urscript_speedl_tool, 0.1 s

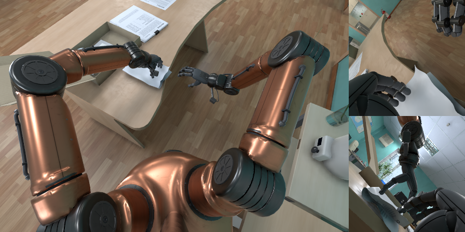R 51 617 495, -68 68 27, -64 -73 25, 66, tips 12 0 105, 17 79 105, 3 79 105, -10 80 102. L -87 609 544, 1 100 2, -47 3 -88, 57, tips 13 -5 105, 17 -75 105, 3 -74 105, -11 -75 102. Camera 1401, 0 90 44, 100 0 0

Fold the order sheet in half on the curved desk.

speedl(in_tool([0.000, 0.000, 0.000, 0.00, 0.00, 0.00]), a=5) # right
rq_move(46) # right
set_thumb([0.000, 0.000, 0.000]) # right
set_index([0.000, 0.000, 0.000]) # right
set_middle([0.000, 0.000, 0.000]) # right
set_ring([0.000, 0.000, 0.000]) # right
speedl(in_tool([0.009, -0.004, 0.045, 0.00, 0.00, 0.00]), a=5) # left
rq_move(72) # left
set_thumb([0.000, 0.000, 0.000]) # left
set_index([0.000, 0.000, 0.000]) # left
set_middle([0.000, 0.000, 0.000]) # left
set_ring([0.000, 0.000, 0.000]) # left
